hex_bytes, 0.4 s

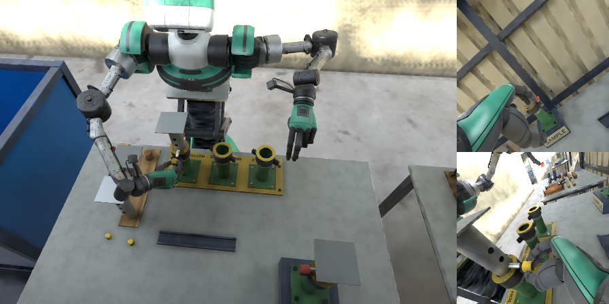R -214 876 578, 10 51 86, 99 6 -15, 14, tips 15 32 124, 24 62 126, 7 60 125, -11 43 56, -22 42 51. L 180 681 495, -9 88 -47, 16 48 86, 66, tips 15 -6 124, 24 -88 125, 6 -88 125, -10 -40 66, -22 -39 59. Base. Camera 1074, -1 81 58, 100 1 0

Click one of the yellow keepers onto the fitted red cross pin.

83780A89779A85E847FEC8008008008008008008008008008008008008008008008008008008008008004D8800800800800800800800800800800800800800800800800800800
